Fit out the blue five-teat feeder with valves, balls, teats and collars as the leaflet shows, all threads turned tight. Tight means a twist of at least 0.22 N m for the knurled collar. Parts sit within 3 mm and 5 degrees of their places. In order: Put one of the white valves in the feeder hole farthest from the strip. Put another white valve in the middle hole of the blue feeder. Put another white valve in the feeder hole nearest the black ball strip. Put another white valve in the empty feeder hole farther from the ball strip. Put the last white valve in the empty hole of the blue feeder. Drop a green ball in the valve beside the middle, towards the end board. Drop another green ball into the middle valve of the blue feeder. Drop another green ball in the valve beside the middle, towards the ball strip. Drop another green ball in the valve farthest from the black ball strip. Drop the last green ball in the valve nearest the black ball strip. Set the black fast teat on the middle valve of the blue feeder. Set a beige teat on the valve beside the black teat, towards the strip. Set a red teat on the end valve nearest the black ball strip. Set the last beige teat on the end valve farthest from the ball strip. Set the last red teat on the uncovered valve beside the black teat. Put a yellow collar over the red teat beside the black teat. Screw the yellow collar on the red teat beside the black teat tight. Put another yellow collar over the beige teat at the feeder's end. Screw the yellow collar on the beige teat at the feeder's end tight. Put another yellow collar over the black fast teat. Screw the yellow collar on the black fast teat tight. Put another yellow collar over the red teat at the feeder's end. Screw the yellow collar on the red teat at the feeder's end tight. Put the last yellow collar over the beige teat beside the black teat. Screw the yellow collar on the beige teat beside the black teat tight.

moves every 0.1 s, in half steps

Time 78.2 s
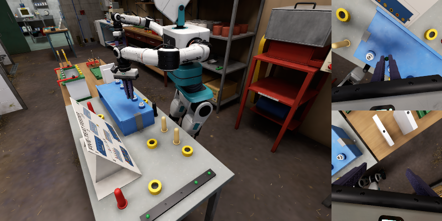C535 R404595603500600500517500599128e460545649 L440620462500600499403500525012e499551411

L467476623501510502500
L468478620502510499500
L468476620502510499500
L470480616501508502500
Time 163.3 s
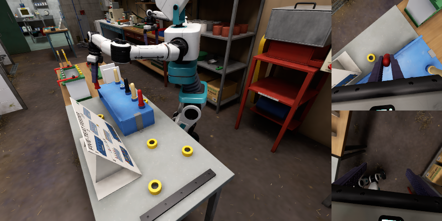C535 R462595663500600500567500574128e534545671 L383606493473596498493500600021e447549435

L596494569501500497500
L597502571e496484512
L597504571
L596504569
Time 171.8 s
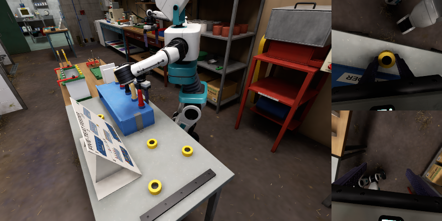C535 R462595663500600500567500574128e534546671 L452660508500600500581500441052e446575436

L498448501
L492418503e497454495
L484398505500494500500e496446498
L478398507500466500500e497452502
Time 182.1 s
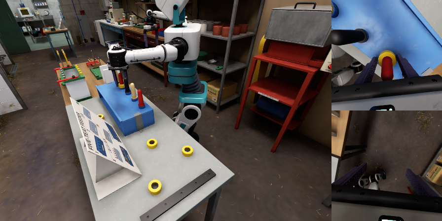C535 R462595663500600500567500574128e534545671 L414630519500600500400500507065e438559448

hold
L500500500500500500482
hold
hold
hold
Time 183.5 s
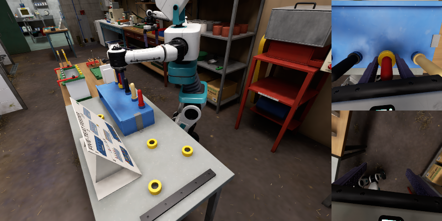C535 R462595663500600500567500574128e534546671 L414630519500600500441500581052e438559448

L503502501500610500500
L503502501500610500500
L504502500500610500500
L503502498500610500500
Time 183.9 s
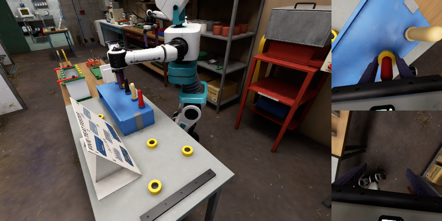C535 R462595663500600500567500574128e534545671 L414631519500600500519500598052e439560448

L503502498499610498500e500496500
L503502498499608498500
L503502498500608500500
L503502498500610500500
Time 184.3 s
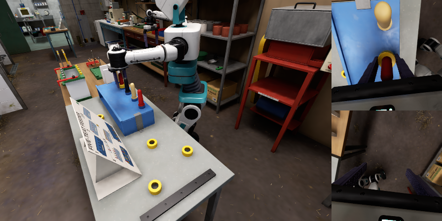C535 R462595663500600500567500574128e534545671 L414631519500600501584500554052e439560448

L503502498498610501500
L503502498498610501500
L502502499498610501500
L502500499500610500500e499496503
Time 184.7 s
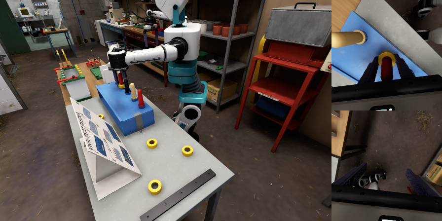C535 R462595663500600500567500574128e534545671 L414631519500600500597500475052e438560448

L502500499500610500500
L502502499500608500500
L502502499500608500500
L502502499500608500500
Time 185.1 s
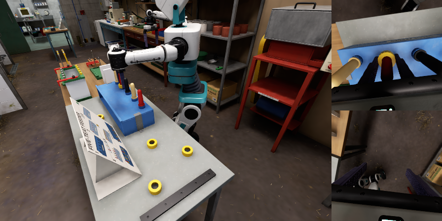C535 R462595663500600500567500574128e534545671 L414631519500600500548500412052e438560448

L502502499500608500500
L502502499500608500500e500498500
L502502499500608500500
L502502499500608500500
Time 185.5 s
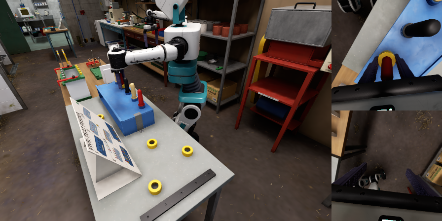C535 R462595663500600500567500574128e534545671 L414631519500600500469500405052e438560448

L502502499500608500500
L502500499500606500500
L502500499500572500500
L502500499500528500500
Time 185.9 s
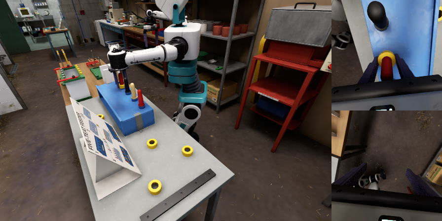C535 R462595663500600500567500574128e534545671 L414631519500600500415500448052e438561448

hold
hold
L502500499500500500513
hold
hold
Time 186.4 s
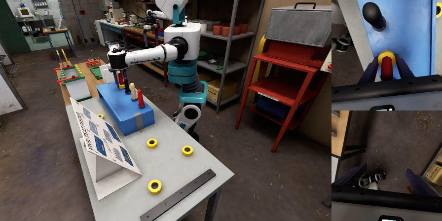C535 R462595663500600500567500574128e534545671 L414631519500600500413500450057e438561448

hold
L500500500
hold
L498500501500482500500
Re502500499 L500500500500442500500e500494500
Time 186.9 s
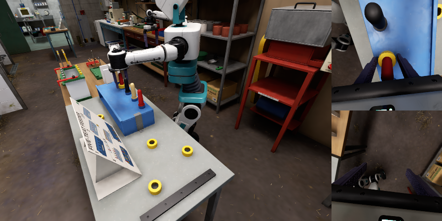C535 R462595663500600500567500574128e534545671 L414631519500600500416500446065e438561448

L500500500500408500500
L500500500502394499500
L500500500502392499500
L500500500500392500500
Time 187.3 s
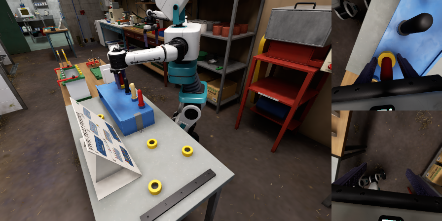C535 R462595663500600500567500574128e534545671 L414631519500600500475500403065e439561448

L498498501500392500500e499494503
L501500502500392500500
L500500500500392500500
L500500500500392500500
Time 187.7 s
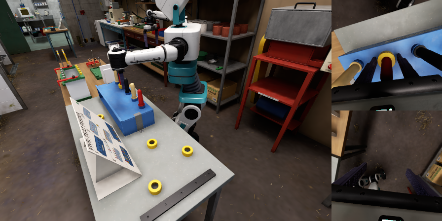C535 R462595663500600500567500574128e534545671 L414631519500600500554500416065e438560448

L500500500500392500500
L500500500500392500500
L500500500500392500500e500496500
L500500500500392500500
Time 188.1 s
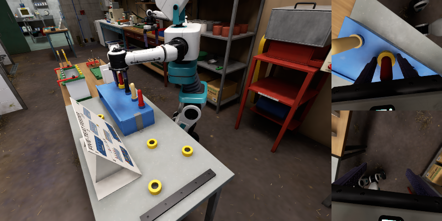C535 R462595663500600500567500574128e534545671 L414631519500600500598500481065e438560448

L500500500500392500500
L500500500500392500500
Re500502500 L500500500500392500500e500494500
L500500500500392500500
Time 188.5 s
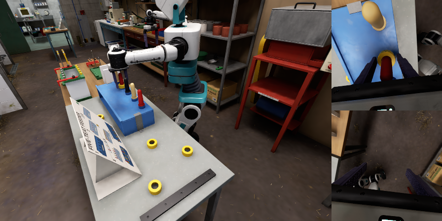C535 R462595663500600500567500574128e534545671 L414631519500600500581500559065e438560448

L500500500500392500500
L500500500500394500500
L500500500500394500500
L500500500498392501500
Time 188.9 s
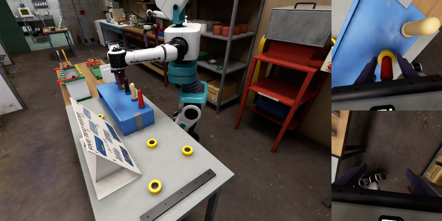C535 R462595663500600500567500574128e534545671 L414631519500600500513500599065e438560448

L500500500498392501500e500496500
L500500500500392500500
L500500500500392500500
L500500500500392500500
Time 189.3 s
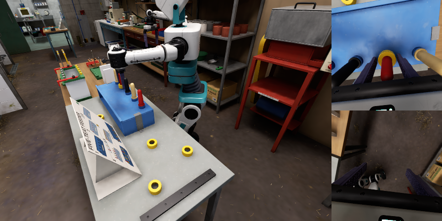C535 R462595663500600500567500574128e534545671 L414631519500600500437500577065e438560448

L500500500500392500500e499494503
L500500500500392500500
L500500500500410500500
L500500500500452500500
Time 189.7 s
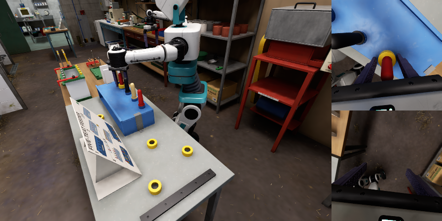C535 R462595663500600500567500574128e534545671 L414631519500600500401500512065e438559448

L500500500500486500500
L500500500500498500500
L500500500500500500482
hold
hold
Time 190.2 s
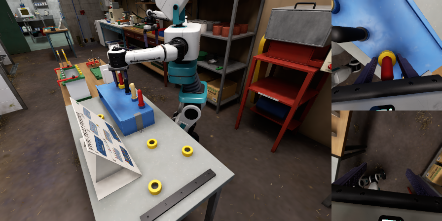C535 R462595663500600500567500574128e534545671 L414631519500600500400500505065e438559448

hold
hold
hold
L502500499500518500500
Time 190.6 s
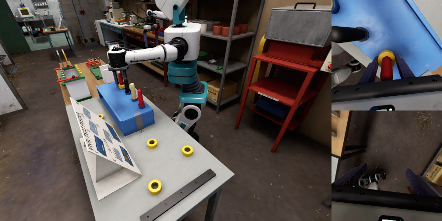C535 R462595663500600500567500574128e534545671 L414631519500600500400500505053e438559448

L502500499500558500492
L502500499500594500500
L502500499500608500500
L502500499500608500500
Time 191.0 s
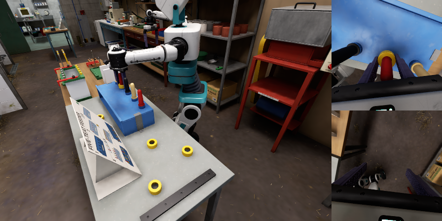C535 R462595663500600500567500574128e534545671 L414631519500600500420500560052e438560448

L502500499500608500500e499496503
L502500499500610500500
L502500499500610500500
L502500499500610500500
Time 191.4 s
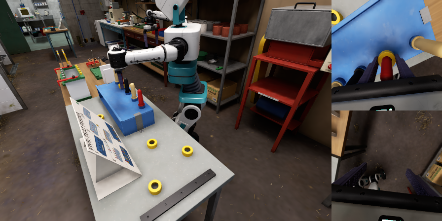C535 R462595663500600500567500574128e534545671 L414632519500600500489500599052e438560448

L502500499500610500500
L502500499500610500500
L502500499500608500500e499494503
L502500499500608500500
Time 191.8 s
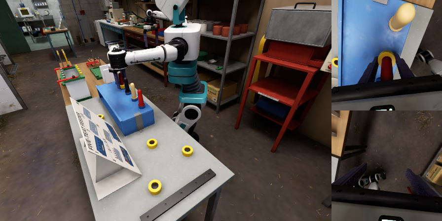C535 R462595663500600500567500574128e534545671 L414632519500600500565500576052e438560448

L502500499500610500500
L502500499500610500500
L502500499500610500500
L502500499500610500500
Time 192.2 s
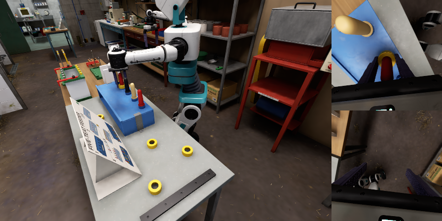C535 R462595663500600500567500574128e534545671 L414632519500600500600500505052e438560448

L502500499500610500500
L502500499500610500500e500494500
L502500499500608500500
L502500499500608500500
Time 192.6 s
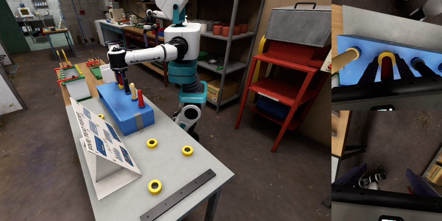C535 R462595663500600500567500574128e534544671 L414632519500600500572500431052e438560448

L502500499500610500500
L502500499500610500500
L502500499500610500500
L502500499500610500500
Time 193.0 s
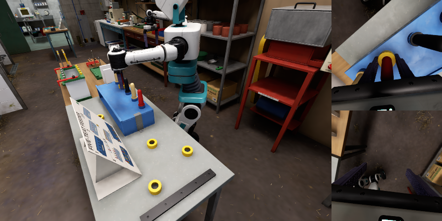C535 R462595663500600500567500574128e535544671 L414632519500600500499500400052e438561448

L502500499500608500500
Re502500499 L502500499500608500500e502496499
L502500499500610500500
L502500499500594500500
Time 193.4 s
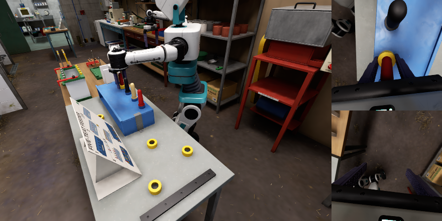C535 R462595663500600500567500574128e535544671 L414632519500600500427500432052e438561448

L502500499500550500500
hold
L502500499500502500500
hold
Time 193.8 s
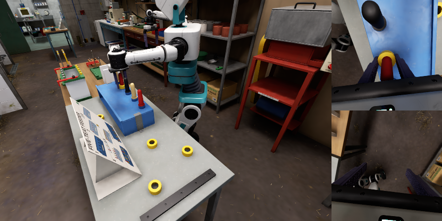C535 R462595663500600500567500574128e535544671 L414632519500600500413500450052e438561448

hold
L502500499500500500512
hold
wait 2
L500500500500484500500
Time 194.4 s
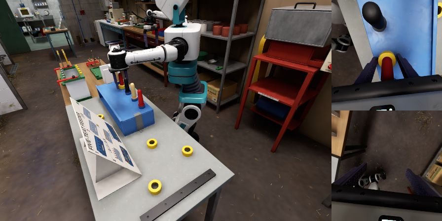C535 R462595663500600500567500574128e535544671 L414632519500600500413500450064e438561448

L500500500500442500500
L500500500500406500500
L500500500500392500500e499496503
Re497510502 L498500501502390499500
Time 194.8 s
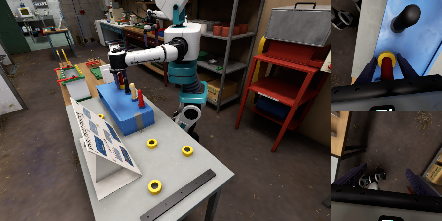C535 R462595663500600500567500574128e535544671 L414632519500600499457499410064e438561448

L499500503502392499500
L500500500500392500500
L500500500500390500500
L500500500500390500500
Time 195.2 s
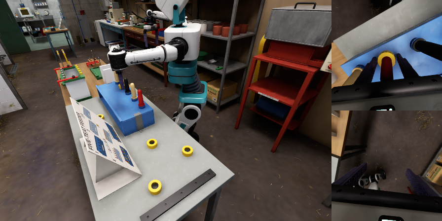C535 R462595663500600500567500574128e534546671 L414632519500600500537500407064e438561448

L500500500500392500500e499494503
L500500500500392500500
L500500500500392500500
L500500500500392500500
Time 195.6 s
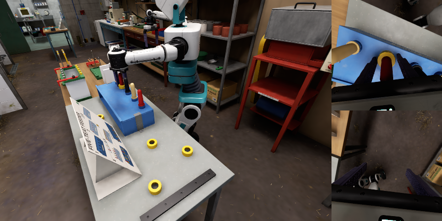C535 R462595663500600500567500574128e534545671 L414632519500600500593500463064e438560448

L500500500500390500500
L500500500500390500500
L500500500500392500500e502494499
L500500500500392500500
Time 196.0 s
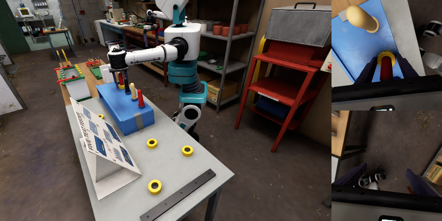C535 R462595663500600500567500574128e534546671 L414632519500600500590500543064e438560448

L500500500500392500500
L500498500500390500500
L500500500500390500500
L500500500500392500500
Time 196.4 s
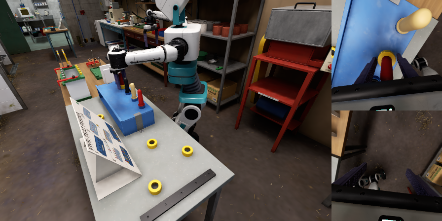C535 R462595663500600500567500574128e534546671 L414632519500600500529500596064e438561448

L500500500498392501500
L500500500498408501500e500492500
L500500500500450500500
hold
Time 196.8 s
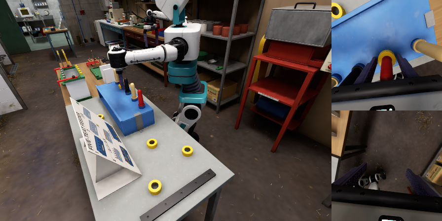C535 R462595663500600500567500574128e534546671 L414632519500600500468500595064e438560448

hold
L500500500500500500482
hold
hold
hold
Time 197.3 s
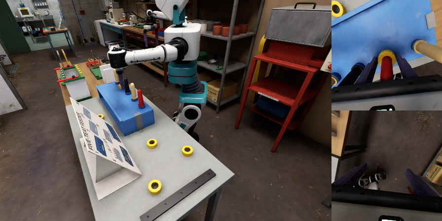C535 R462595663500600500567500574128e534546671 L414632519500600500467500594053e438560448

hold
hold
L502500499500518500492
L502500499500560500500
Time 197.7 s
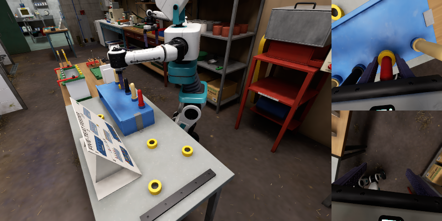C535 R462595663500600500567500574128e534546671 L414632519500600500478500598053e438560448

L502502499500594500500
L502502499500606500500
L500502500500608500500
L500502500500608500500
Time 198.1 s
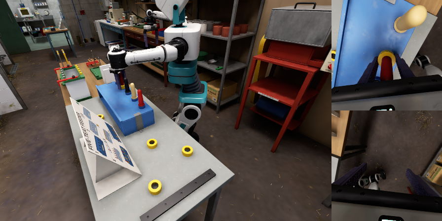C535 R462595663500600500567500574128e534546671 L414632519500600500554500584053e438561448

L500502500500608500500e499496503
L500502500500608500500
L500502500500608500500
L502502499500610500500
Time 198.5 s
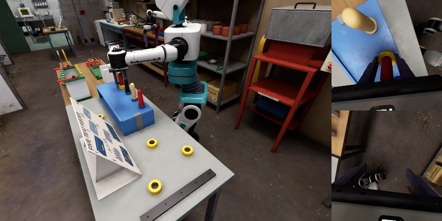C535 R462595663500600500567500574128e534546671 L414632519500600500598500518053e438560448

L503502501500610500500
L503502501500608500500
L503502501500608500500e499496503
L503502501500608500500
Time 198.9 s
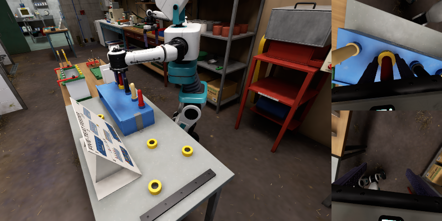C535 R462595663500600500567500574128e534546671 L414633519500600500581500441053e438561448

L503502501500608500500
L503502501500608500500
L503502501500610500500
L504502500500610500500
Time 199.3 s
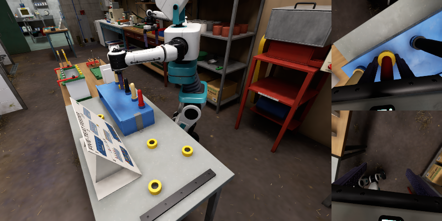C535 R462595663500600500567500574128e534546671 L414633519500600500512500401053e438561448

L504502500500608500500
L502502499500610500500e501496502
L500500500500594500494
L500500500500552500500
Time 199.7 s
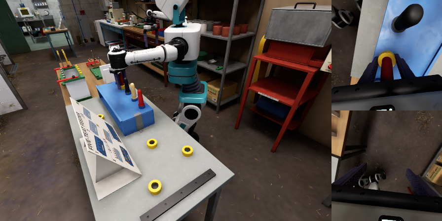C535 R462595663500600500567500574128e534546671 L414633519500600500446500416054e438561448

L500500500500518500500
L500500500500506500490
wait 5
L500500500500502500512
hold
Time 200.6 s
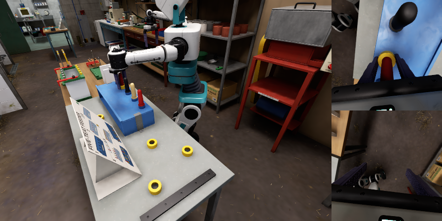C535 R462595663500600500567500574128e534546671 L414633519500600500443500418053e438561448

hold
hold
hold
hold
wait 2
